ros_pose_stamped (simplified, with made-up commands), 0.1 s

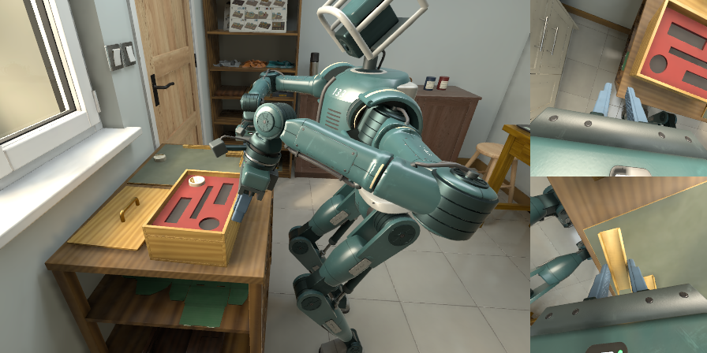R 370 -119 103, -1 0 -100, 98 -20 -1, 31. L 384 380 217, 34 1 -94, 1 -100 -1, 26. Base. Camera 338 880 578, -1 -87 -49, -100 1 1
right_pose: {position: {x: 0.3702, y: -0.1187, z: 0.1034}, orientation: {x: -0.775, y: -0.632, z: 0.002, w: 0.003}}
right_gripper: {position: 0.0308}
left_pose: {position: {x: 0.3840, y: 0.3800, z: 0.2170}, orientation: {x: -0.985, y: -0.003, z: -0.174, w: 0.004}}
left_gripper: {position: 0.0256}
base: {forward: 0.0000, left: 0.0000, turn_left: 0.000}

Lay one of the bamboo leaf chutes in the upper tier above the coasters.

right_pose: {position: {x: 0.3831, y: -0.0809, z: 0.1324}, orientation: {x: -0.769, y: -0.639, z: 0.002, w: 0.003}}
right_gripper: {position: 0.0216}
left_pose: {position: {x: 0.3840, y: 0.3802, z: 0.2166}, orientation: {x: -0.985, y: -0.003, z: -0.174, w: 0.004}}
base: {forward: -0.0001, left: 0.0000, turn_left: 0.000}
